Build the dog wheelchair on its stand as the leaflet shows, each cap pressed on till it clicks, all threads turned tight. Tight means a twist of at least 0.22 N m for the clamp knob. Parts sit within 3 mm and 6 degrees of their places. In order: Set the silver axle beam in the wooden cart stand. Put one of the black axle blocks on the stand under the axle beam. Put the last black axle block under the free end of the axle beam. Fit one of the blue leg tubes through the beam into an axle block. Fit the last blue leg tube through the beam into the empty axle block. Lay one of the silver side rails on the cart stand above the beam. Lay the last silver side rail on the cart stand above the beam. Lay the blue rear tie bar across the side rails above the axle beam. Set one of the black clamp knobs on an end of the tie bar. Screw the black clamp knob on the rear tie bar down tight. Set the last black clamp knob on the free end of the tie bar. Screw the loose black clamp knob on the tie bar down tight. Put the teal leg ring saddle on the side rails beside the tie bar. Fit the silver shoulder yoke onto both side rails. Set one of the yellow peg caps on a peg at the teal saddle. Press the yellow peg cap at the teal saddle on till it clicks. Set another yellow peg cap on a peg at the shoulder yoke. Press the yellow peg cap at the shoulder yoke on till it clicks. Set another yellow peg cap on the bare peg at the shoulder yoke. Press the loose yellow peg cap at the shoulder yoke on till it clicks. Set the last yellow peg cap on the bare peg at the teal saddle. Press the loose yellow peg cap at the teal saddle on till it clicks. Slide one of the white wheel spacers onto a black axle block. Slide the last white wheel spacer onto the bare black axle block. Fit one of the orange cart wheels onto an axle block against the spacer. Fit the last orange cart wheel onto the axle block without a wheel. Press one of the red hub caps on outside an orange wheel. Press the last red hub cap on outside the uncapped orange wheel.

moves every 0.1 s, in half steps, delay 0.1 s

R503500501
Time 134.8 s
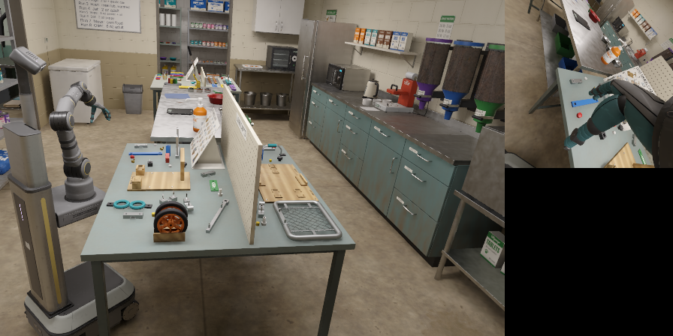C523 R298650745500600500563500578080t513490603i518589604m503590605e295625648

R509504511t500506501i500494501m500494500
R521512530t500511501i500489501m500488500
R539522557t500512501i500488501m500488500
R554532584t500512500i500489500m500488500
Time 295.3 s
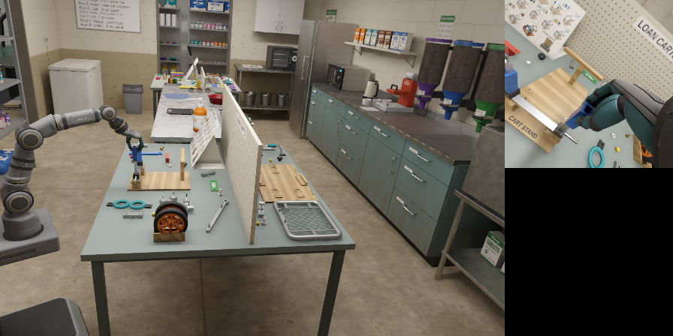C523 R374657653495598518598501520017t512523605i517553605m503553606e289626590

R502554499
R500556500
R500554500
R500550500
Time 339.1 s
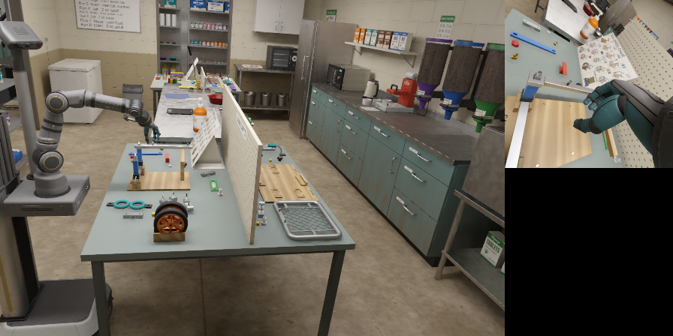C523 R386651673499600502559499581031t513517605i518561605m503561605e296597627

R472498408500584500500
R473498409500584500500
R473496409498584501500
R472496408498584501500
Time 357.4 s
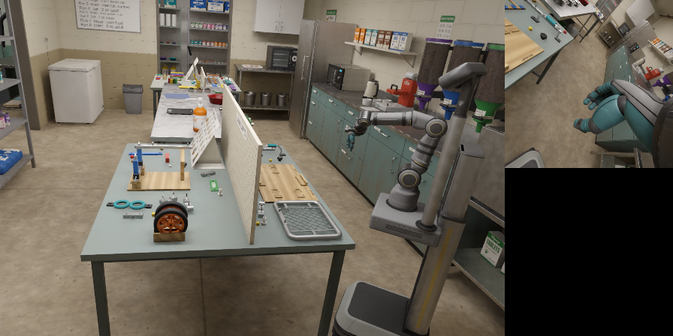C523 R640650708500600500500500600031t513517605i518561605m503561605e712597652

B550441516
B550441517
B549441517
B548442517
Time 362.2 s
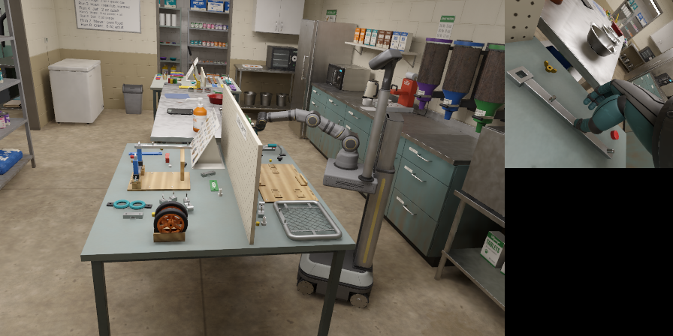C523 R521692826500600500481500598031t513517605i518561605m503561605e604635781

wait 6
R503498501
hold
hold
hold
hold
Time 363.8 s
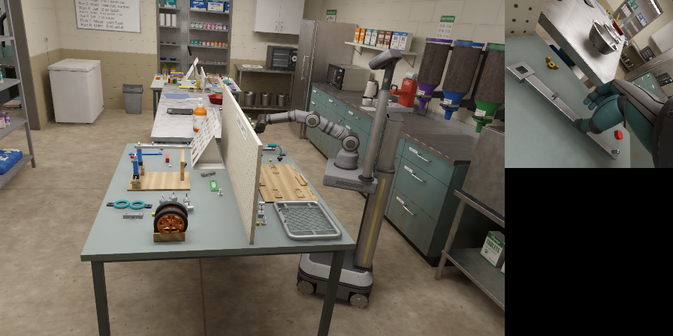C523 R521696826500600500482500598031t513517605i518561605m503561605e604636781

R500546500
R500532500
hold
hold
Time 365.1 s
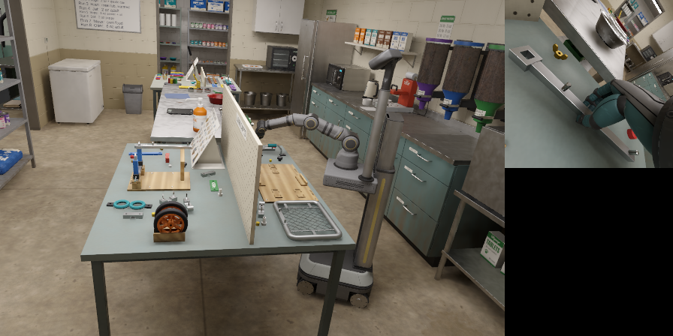C523 R521705826500600500482500598013t513526605i518552606m503552606e603639781

Rt500504498i500498499m501499499
Rt501510497i500496498m501497498
Rt501515495i499494497m500496498
Rt501514496
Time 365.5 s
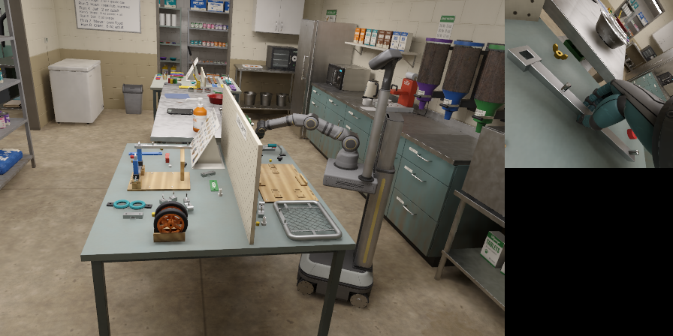C523 R521705826500600500482500598012t513527604i518551605m504552605e603639781

hold
Ri500493498
hold
hold
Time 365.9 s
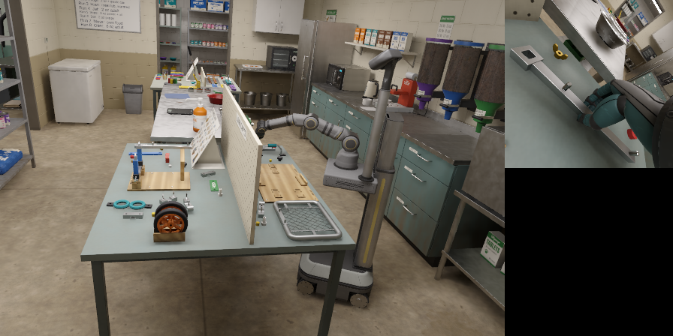C523 R521705826500600500481500598011t513528604i518552605m503552605e603639781

R500474500
R502450499
R503420501
R508402499500498500500
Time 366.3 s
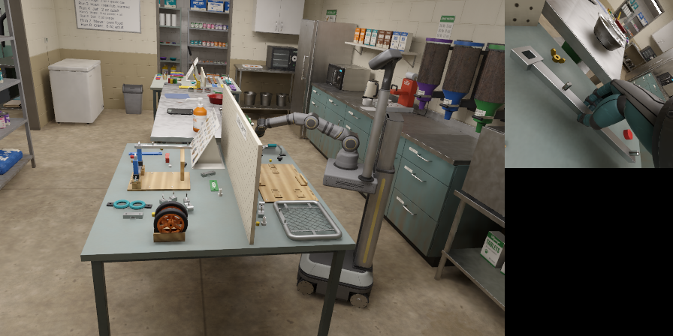C523 R521699826500600500482500598011t513528604i518552605m503552605e603637781

R516386491500496500500
R526380480500488500500
R542396465500466500500
R556422453500444500500
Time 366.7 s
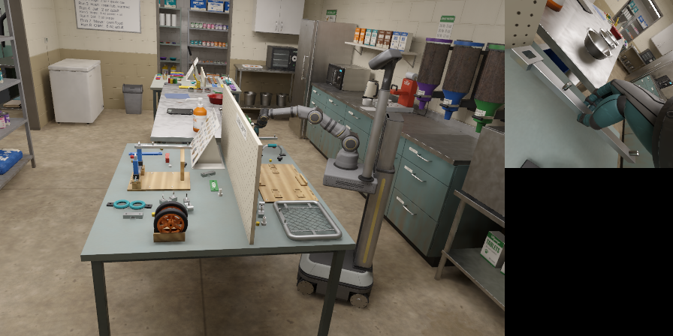C523 R525681824500600500475500597011t513528604i518552605m503552605e610625779

R569446441499426498500
R576460434499420498500
R579466428499418498500
R580468426500418500500
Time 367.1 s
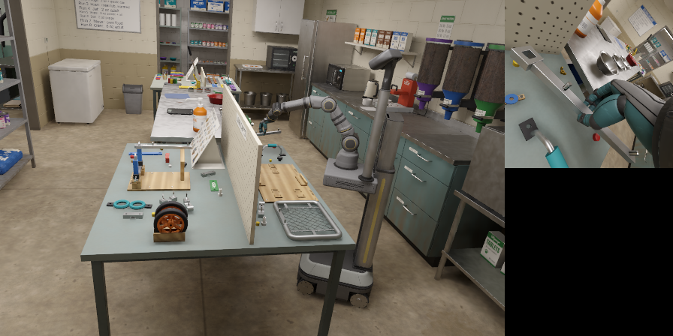C523 R536673813500600500437500577011t513528604i518552605m503552605e629606777

R580468426500418500500
R580468428500418500500
R580468428499418498500
R579468428499418498500
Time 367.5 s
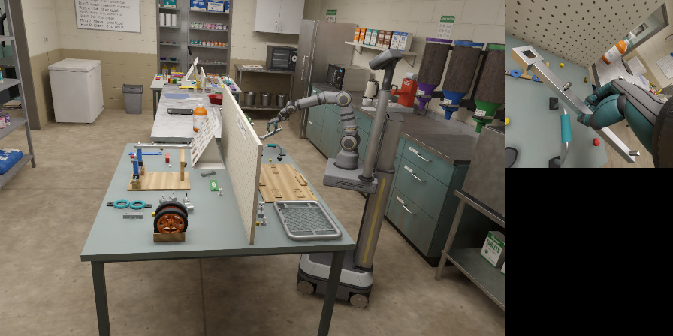C523 R548668803500600501411499546011t513528604i518552605m503552605e643599774

R579470428499416498500
R576468427497416499500
R576468427497416499500t501511496i499491497m501495498
R576466427497416499500
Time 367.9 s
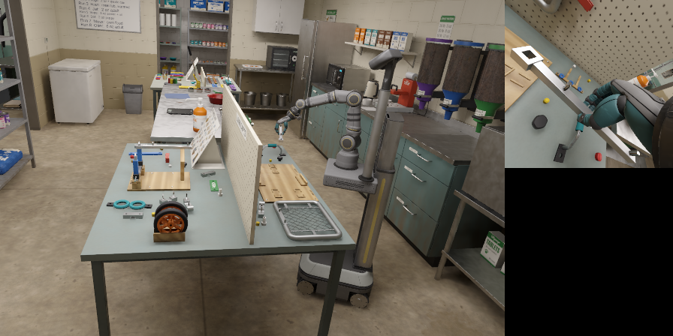C523 R561664791500600501400500501011t513528604i518552605m503552605e657596768

R575466425497416499500
R575466425497414499500
R575466425497414499500e533504475
R578466427497416499500
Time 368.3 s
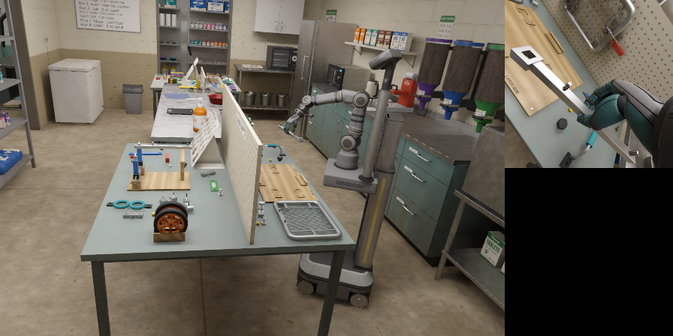C523 R575658777500600501414501450011t513528604i517551605m504552605e667596762

R578466427497416499500
R578466427497416497500
R574468433497420497500
R567470437497426497500
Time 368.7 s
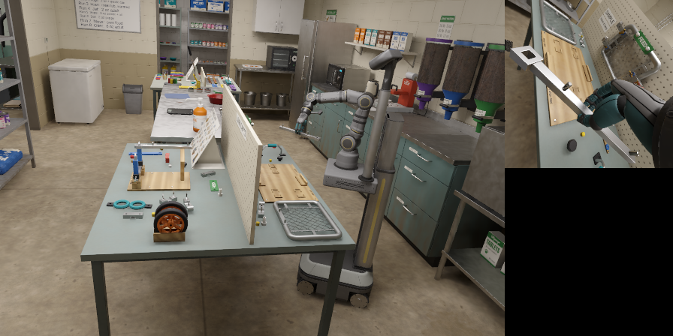C523 R588653765499600501445501416011t513528604i517551605m504552605e672597759

R554474452497440499500
R539480464497456499500
R522488480
hold
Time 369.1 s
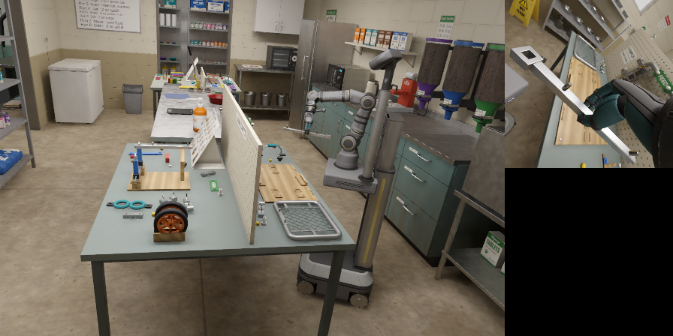C523 R596650758499600500471500404011t513528604i517551605m504552605e674598758

R502496499499496498500
hold
hold
hold
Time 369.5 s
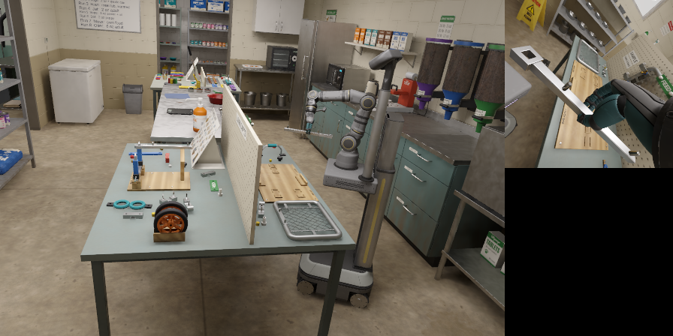C523 R596649758500600500473500404011t513528604i517551605m504552605e674598759

hold
R498500501
hold
R496500502
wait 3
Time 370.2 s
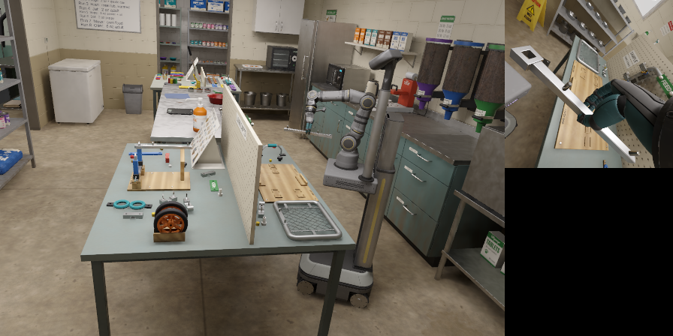C523 R596649758500600500473500404011t513528604i517551605m504552605e674598759

hold
B496503496
B490508488
R502498499 B483515479
B476522470
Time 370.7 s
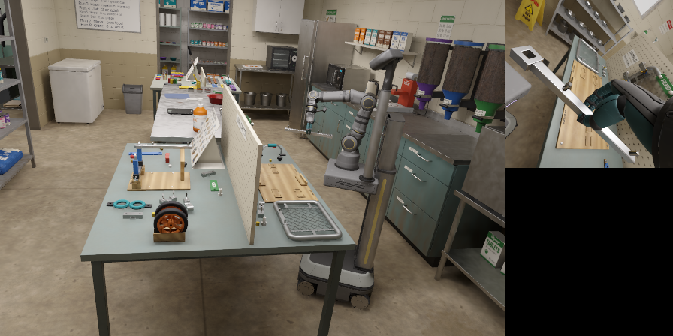C523 R598649757500600500470500405011t513528604i517551605m504552605e676598755

B469528462
B464533455
B459537449
B455541443
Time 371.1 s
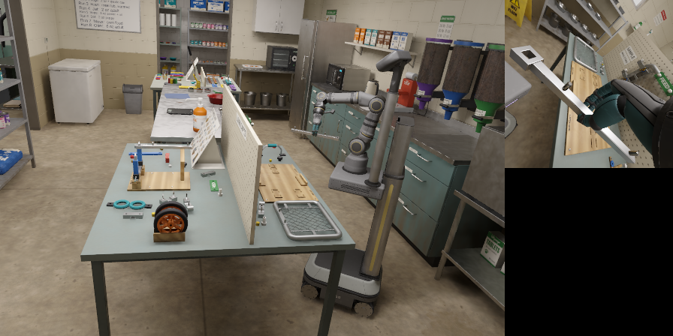C523 R608649750500600500458500409011t513528604i517551605m504552605e685598738

B452545439
B449547435
B448549433
B447550433
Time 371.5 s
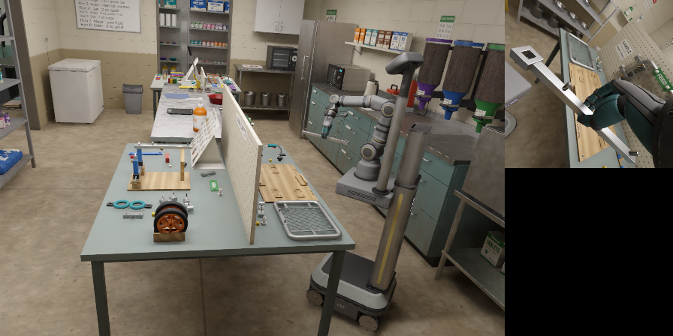C523 R619649739500600500444500417011t513528604i517551605m504552605e692598719

B448549434
B449547435
B452545438
B455542443
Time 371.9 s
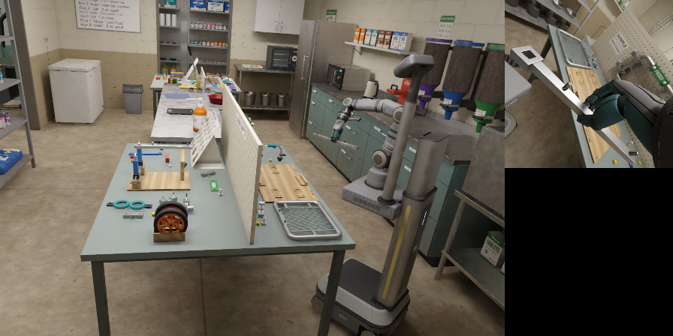C523 R630649725500600500429500430011t513528604i517551605m504552605e698598691

B459538448
B463533454
B469528461
B475522469
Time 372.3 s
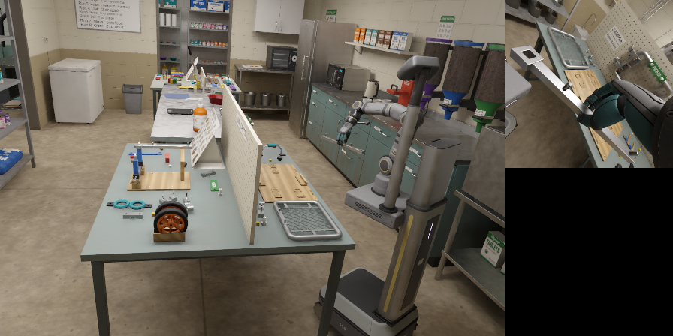C523 R636649712500600500420500441011t513528604i517551605m504552605e699598668

B482516478
B489509487
hold
B497501496
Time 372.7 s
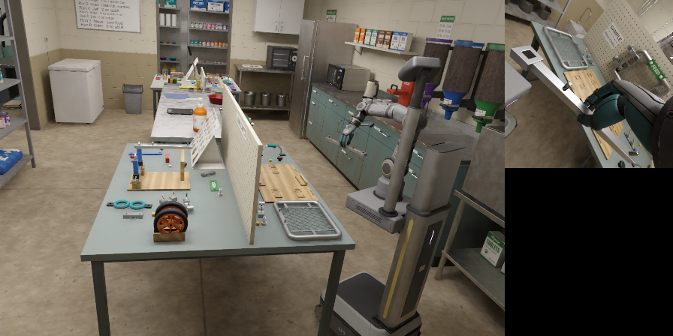C523 R638649707500600500416500445011t513528604i517551605m504552605e698598657

B493501493
B487502487
B482502482
B477503477
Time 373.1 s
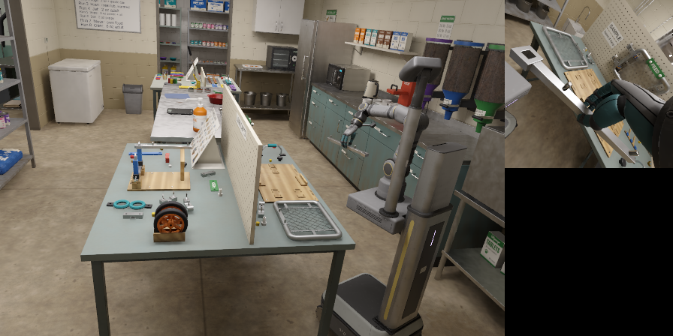C523 R642649705500600500414500448011t513528604i517551605m504552605e700598653

B473504472
B469505468
B464505463
B459506458
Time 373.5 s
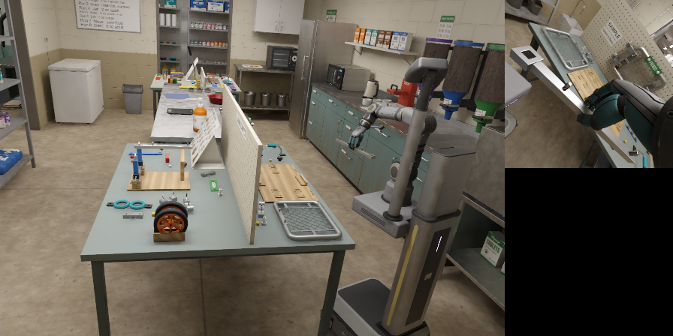C523 R650649700500600500411500455011t513528604i517551605m504552605e703598645

B455507454
Rt502511497i500492497m499495498 B452508450
B448508446
B444509443
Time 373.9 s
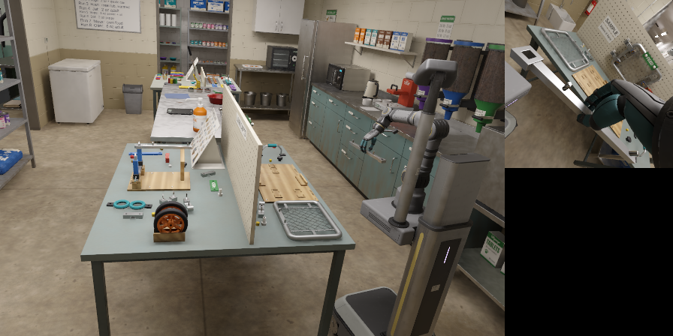C523 R664649689500600500405500468011t513527604i517551605m503552605e708598628

Rt501512497m500497499 B441510440
B438511436
B435512433
B432512430
